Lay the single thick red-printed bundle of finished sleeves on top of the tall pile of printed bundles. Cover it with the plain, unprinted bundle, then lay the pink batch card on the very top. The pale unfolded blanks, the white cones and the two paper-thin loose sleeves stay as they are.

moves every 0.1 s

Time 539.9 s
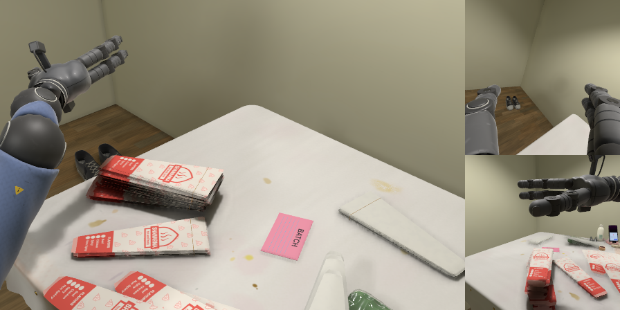C533 R419601496497510599596473505152t500408677i515590678m485590678e390660333

R499499500t500501500i500499500m500499500
R502503496498500498500t500509500i500491500m500491500
R507509489496500495500t500512500i500488500m500488500
R511515483493500491500t500511499i500489499m500489499
R513518480489499487500t500508499i500490499m500490499
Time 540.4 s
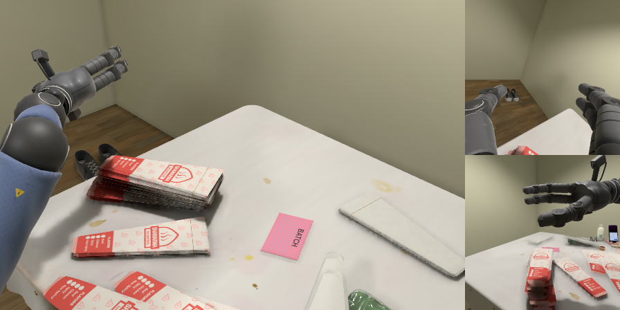C533 R423606491499517598593464508133t500421677i515577678m485577678e392656327

R514518480485499483500t500507500i500489500m500489500
R515518480483498480500t500506500i500488500m500488500
R514518480481496479500t500506500i500495500m500495500
R514518480480495480500t500507500i500495500m500495500e551457484
R515517480480495480500t500508500i500496500m500496500
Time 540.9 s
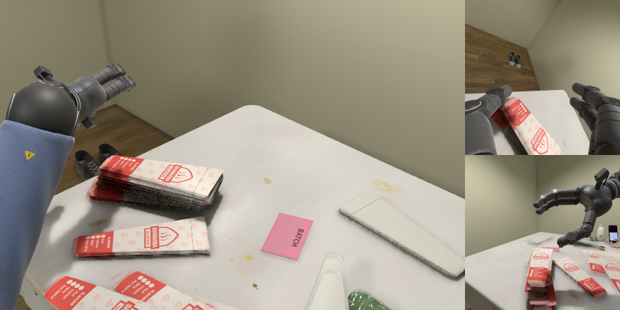C533 R432617480504547588574439528111t500431677i515565678m485565678e414638316

R514517481480494480500t500500501i500495500m500495500
R514518481479492481500t500511501i500486500m500486500
R514518481479491482500t500502500i500499500m500499500
R514518480478490483500t500506499i500497500m500497500
R514518481478490484500t500498499i500506500m500506500e540464516
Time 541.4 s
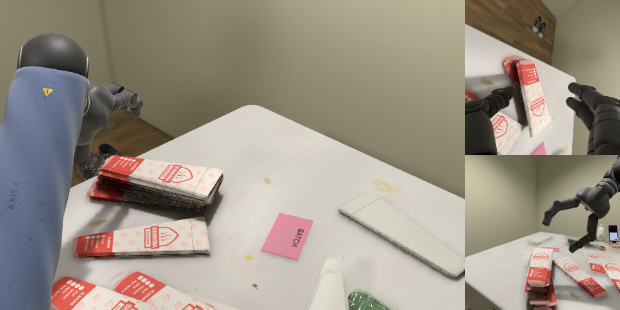C533 R440629469513573567545435562097t500438677i515558678m485558678e438615316

R513516484481491487500e532473519
R509512488484492490500i500504500m500504500e528474513
R506510490487493492500e527464507
R506508491488494493500e527457503
R505508492489494494500e524459503
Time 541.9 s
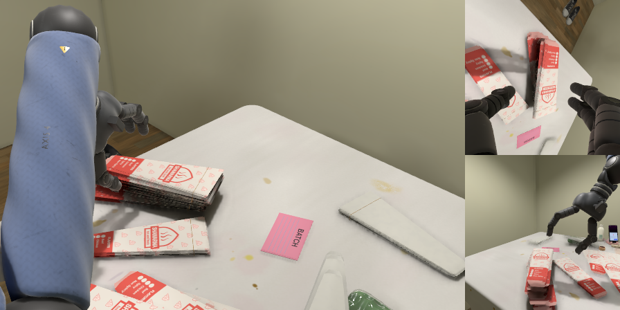C533 R446636462519585549524447581103t500437677i515562678m485562678e453598322

R504507493491495495500e518466503
R503506494492495496500e515471503
R503506494492495497500e514471504
R504506495492496496500e515470505
R503506495492496496500e514472506
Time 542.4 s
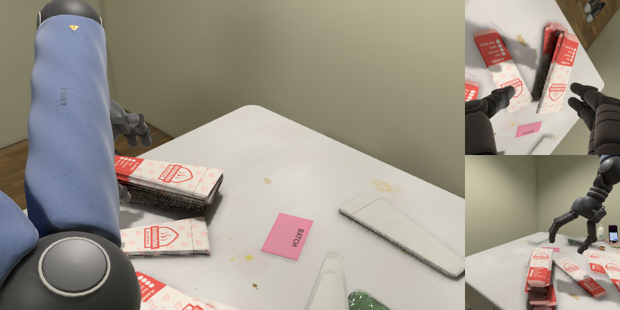C533 R449641459522590538513458590103t500436677i515562678m485562678e463582327

R503505495492495497500e513471506
R503505495492495497500e512473506
R503506495493495497500e510473507
R502506495493496497500e510475509
R503506495492496497500e511476511
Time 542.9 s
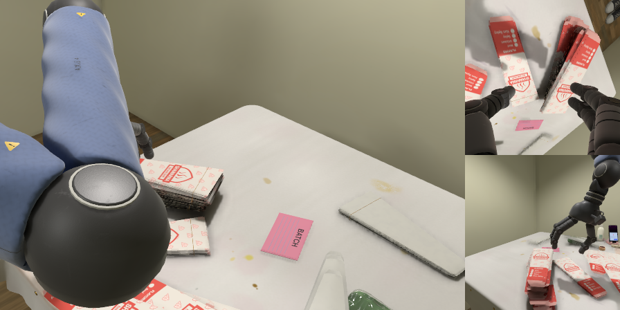C533 R451645455524593528503470595103t500436677i515562678m485562678e470569333

R503506495492495497500e510475512
R504508494492495497500e509475512
R505511492490494497500e510476515
R506513491489494496500e511476519
R506516491489494496500e510479519
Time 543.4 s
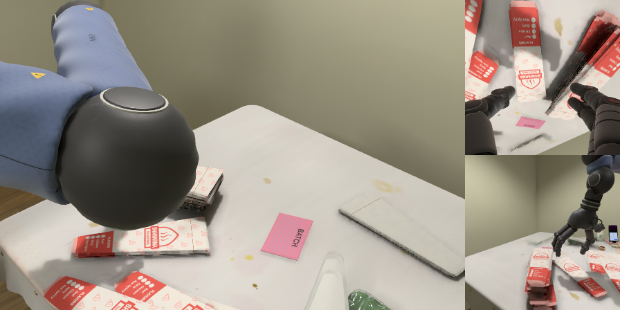C533 R454651452527595517493485599103t500436677i515562678m485562678e476556342

R507520490490494497500e507482516
R507522490493496498500e503487510
R504519493496498499500e502493502
R501512496e500498497
Re499500496
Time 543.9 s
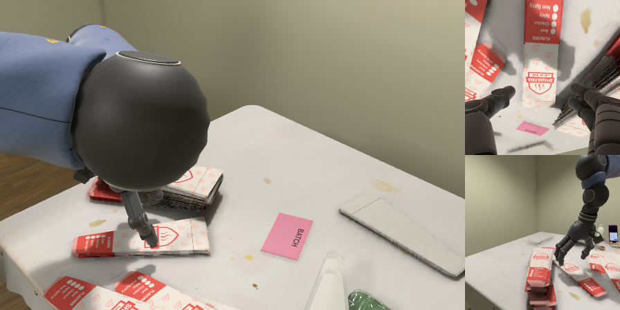C533 R457661447529595508486496599103t500436677i515562678m485562678e478550348

hold
hold
R498499501
hold
hold
R498497501
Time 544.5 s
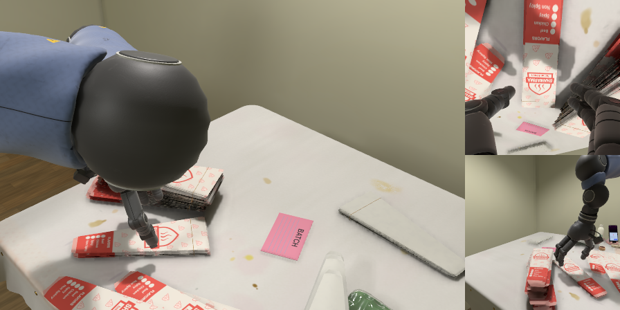C533 R457661447529595508486496599103t500436677i515562678m485562678e478550349

hold
hold
R498498500
hold
hold
R498503499e499499497
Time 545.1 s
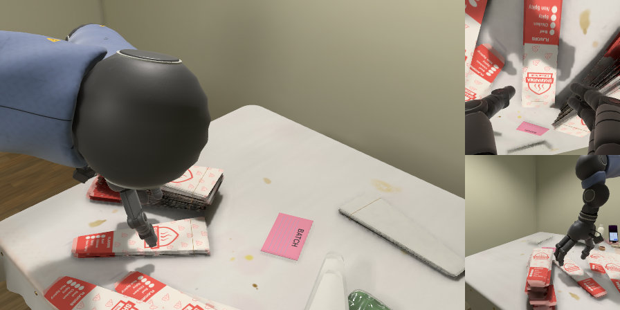C533 R457661447529595508486496599103t500436677i515562678m485562678e478550349

R497509498e500495499
R497515498e501493501
R497518497e501493501
R497518497e500499499
R496517497e500505495
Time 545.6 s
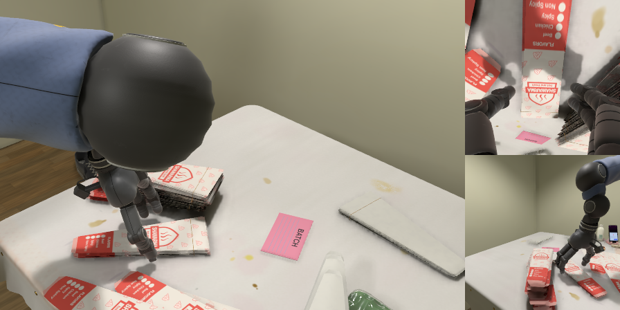C533 R456669446529595508486496599103t500436677i515562678m485562678e479547351

R496514498
R498510499
R499504500
R499504500
hold
hold
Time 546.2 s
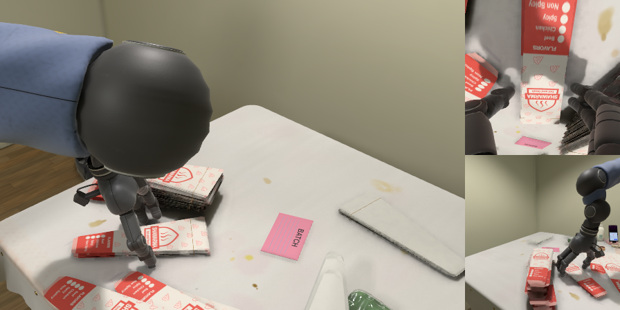C533 R455673446529595508486496599103t500436676i515562678m485562678e479549351

R499501500t500505501i500498501m500499500
R499498500t500508500i500494500m500495500
hold
Rt500504500i500495500m500495500
Ri500494500m500495500
Rt500501500m500495500
Rt500502500i500495500m500495500
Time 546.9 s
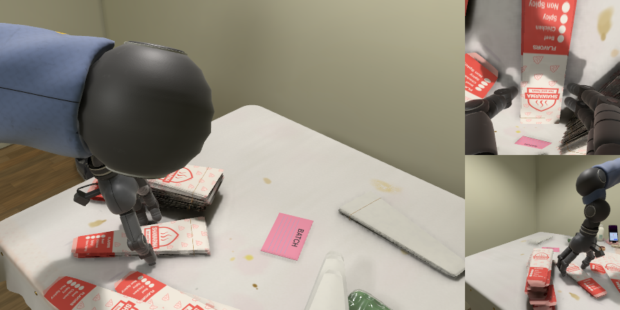C533 R455673446529595508486496599090t500442677i515555678m485555678e479549351

Rt500503500i500495500m500495500
Rt500504500i500495500m500495500
Rt500505500i500495500m500495500
Rt500505500i500495500m500495500
Rt500499500i500495500m500499500
Rt500499500i500500501
Rt500505500i500497500m500496500
Rt500512499i500494500m500493499
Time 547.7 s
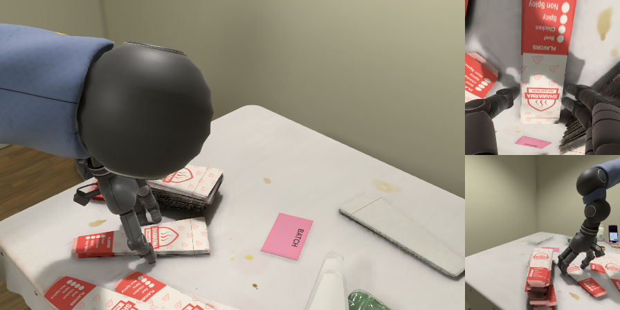C533 R455673446529595509486495599080t500446677i515550678m485548678e479549351

Rt500516499i500490499m500490499
Rt500514499i500489499m500490499
Rt500514499i500487499m500490499
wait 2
R499497500
R499494500
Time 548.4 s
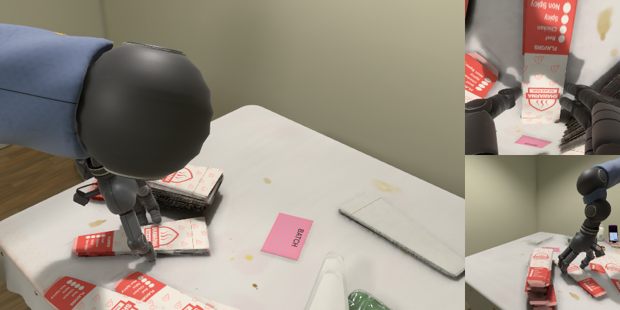C533 R456672446529595509486495599074t500450677i515549678m485544677e479549351

R498490500500502500500
R498486499500505500500
R497483497500509500500e503483507
R497481497500512500500e504476514
R497479497499513500500e505474517
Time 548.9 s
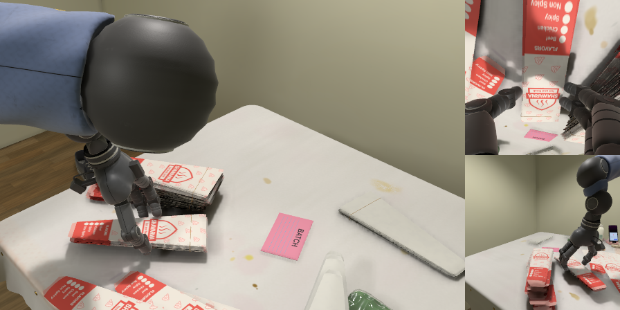C533 R455666445530595506498495600074t500450677i515549678m485544677e480542354

R497477497499512500500e504473515
R497471498500508500500e501473506
R498465501500505500500
R501462511499505500500
R503462525499506500500e503475524
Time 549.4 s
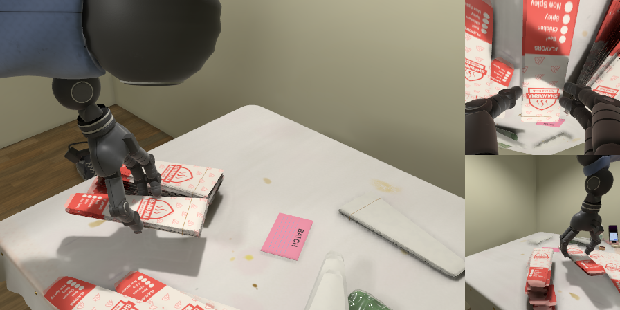C533 R455650445530595501512495599074t500450677i515549678m485544677e481529360

R504475540499507500500e504465546
R506488549499507500500e501459563
R507496553499507500500e497459568
R507498550500508500500e494470561
R506499544501507500500e495486546
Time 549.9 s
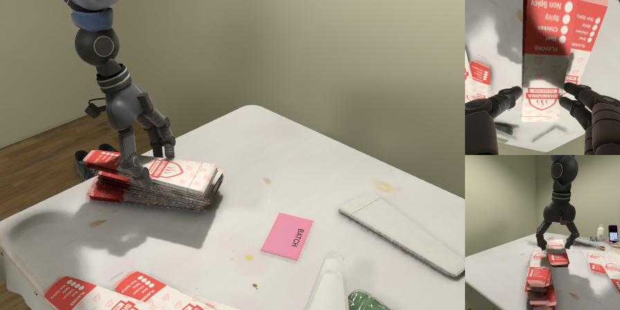C533 R459644469530595496526496597074t500450677i515549678m485544677e480510392

R505501536501506500500e497500534
R503505526501504500500e498506525
R502506517501503499500
R500503509
hold
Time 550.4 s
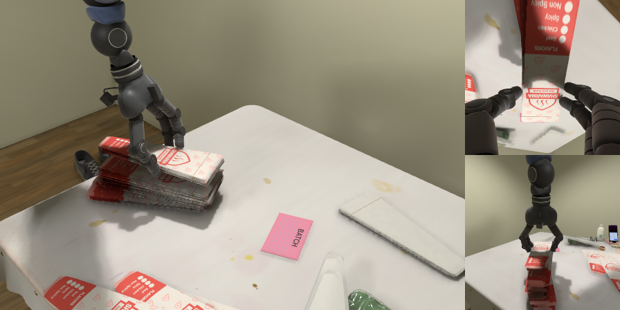C533 R461647482530595494533496594074t500450677i515549678m485544677e479510406

hold
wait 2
R499499500
hold
R499499499
hold
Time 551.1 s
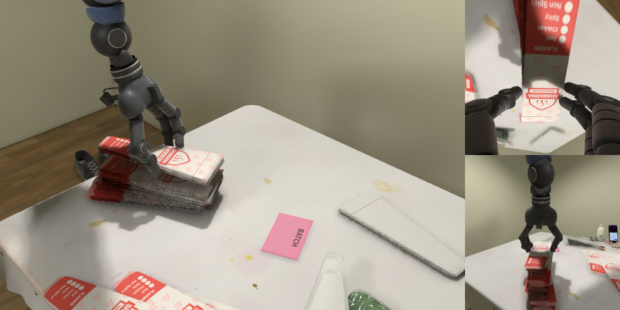C533 R461647482530595494533495594074t500450677i515549678m485544677e479510405

hold
hold
R499503500t500513498i500486498m500494500
R500508500
R500511499
R500510499
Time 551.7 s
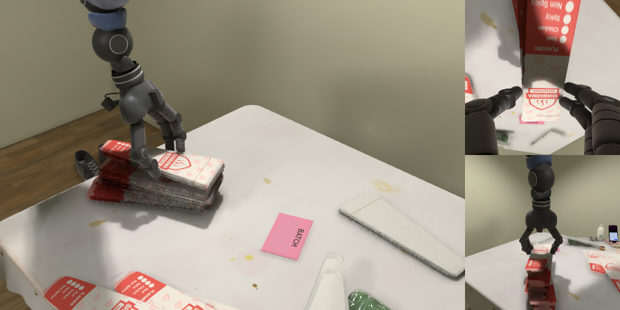C533 R461651481530595494533495594074t500450676i515549678m485544678e479513406

R499508500
R499506500
hold
hold
R498499500500500501500
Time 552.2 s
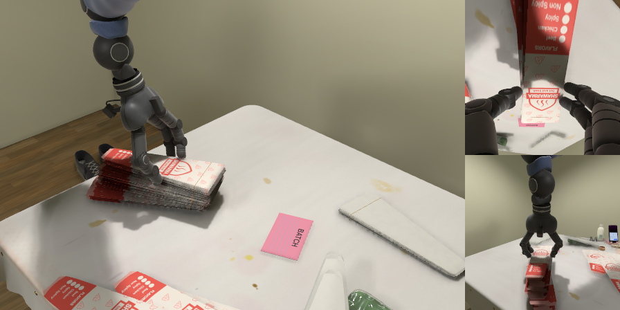C533 R462654481530595494533495594074t500450676i515549678m485544678e480515406

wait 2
Rt500509499i500489499m500495500
R499498500t500503500i500496500m500498500
Rt500499500i500501500m500501500
Rt500498500i500502500m500502500
Rt500497500i500503500m500504500
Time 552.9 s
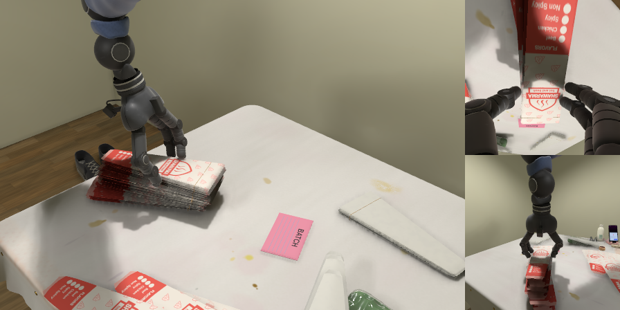C533 R462654481529595494533495594078t500448676i515552678m485545678e480515406

Rt500496500i500504500m500505500
Rt500489500i500511500m500516500
Rt500490500m500515500
Ri500507500
hold
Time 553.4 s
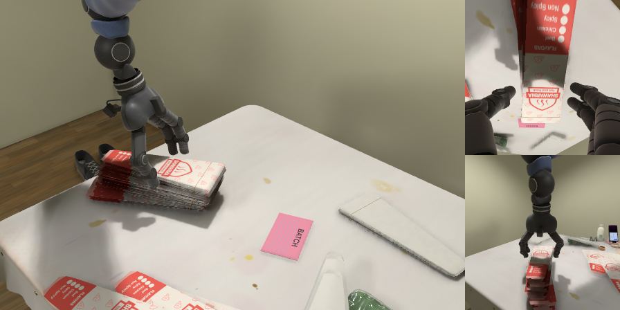C533 R462654481529595494533495594102t500437677i515562679m485561678e480515406

hold
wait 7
R499486500
R502473499e498484492
R515467496500501500500
R531470492500503500500
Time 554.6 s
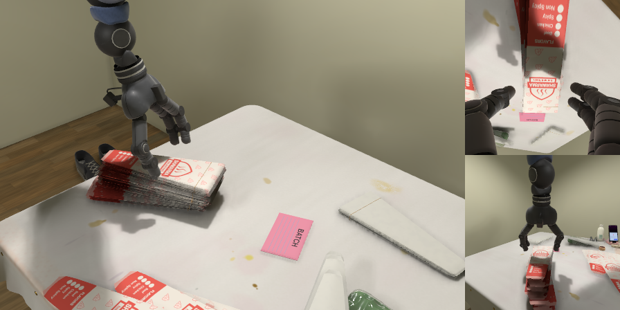C533 R464645481530595494533495594103t500437677i515562679m485562678e479509402

R545481488500505500500
R553492486499506500500e502501473
R555500486499507500500e502504478
R554501487500508499500e502507483
R553502486500509499500e502509486
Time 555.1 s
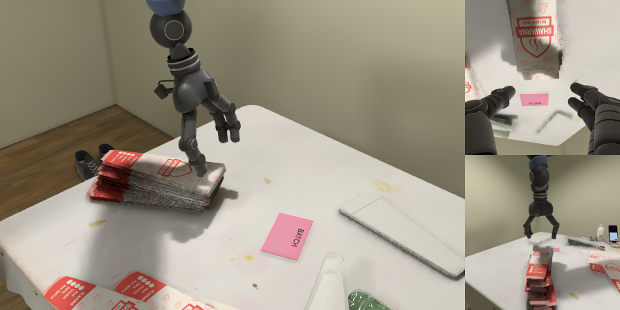C533 R492642474528596490544496590103t500437677i515562679m485562678e480509388

R554503486500509499500e502510491
R554504486500509498500e502510494
R554503486500509498500e502510498
R554503486499509498500e502511503
R554503486499508498500e502511505
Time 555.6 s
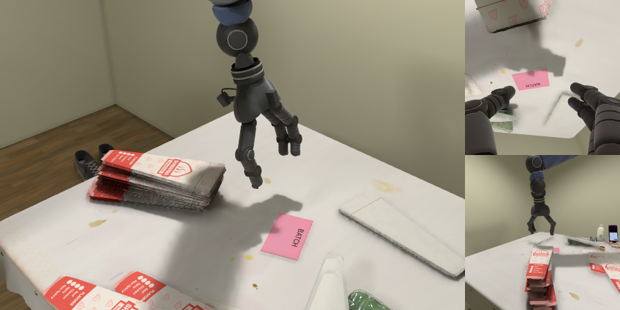C533 R521644467526595485558497581103t500437677i515562679m485562678e481513385

R554503487500508498500e502511508
R554503486500509498500e502513511
R554504486499509498500e501513516
R554504487499508498500e501515520
R553504488500508497500e501516523
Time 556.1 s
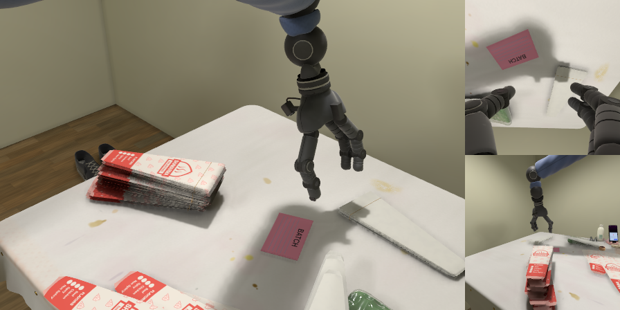C533 R551647459525595479570497571103t500437677i515562679m485562678e482518391

R553506487500508497500
R552508487499508497500
R549512488499507498500
R541516491499504498500
R531518493500503498500
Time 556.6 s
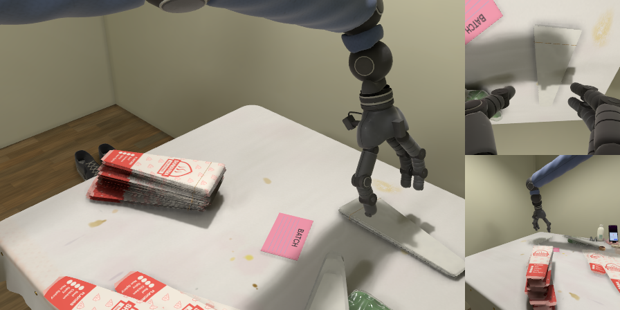C533 R578654452523594475579497561103t500437677i515562679m485562678e481530407

R518517496e497536523
R507514498500500498500
R500508499
hold
hold
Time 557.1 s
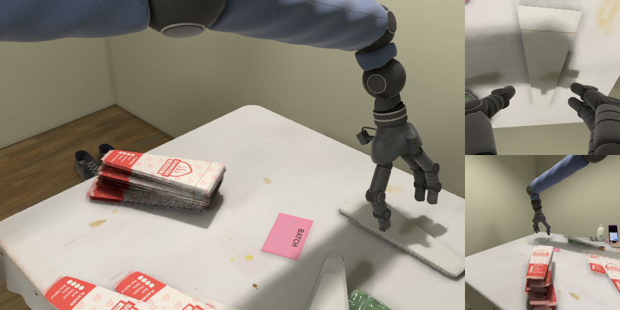C533 R584660451524594475580495560103t500437677i515562679m485562678e481539411

hold
hold
hold
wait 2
R498503499
R498510499
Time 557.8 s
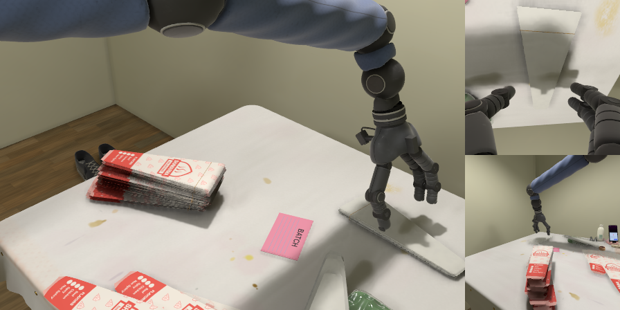C533 R584661451524594475580495560103t500437677i515562679m485562678e481539411

R498517500500501500500
R499519501
R499518501
R498516499500500499500
R498511499
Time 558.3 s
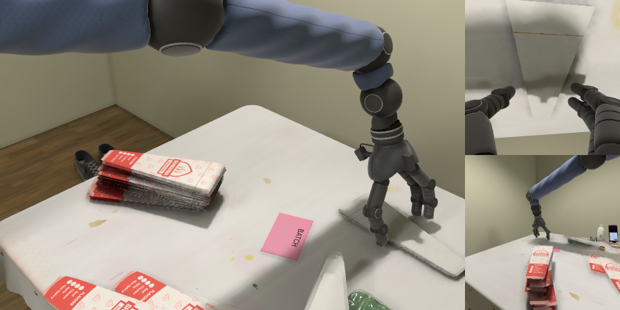C533 R584671451524594475580495559103t500437677i515562679m485562678e479547415

R498507499
R498503500
hold
hold
hold
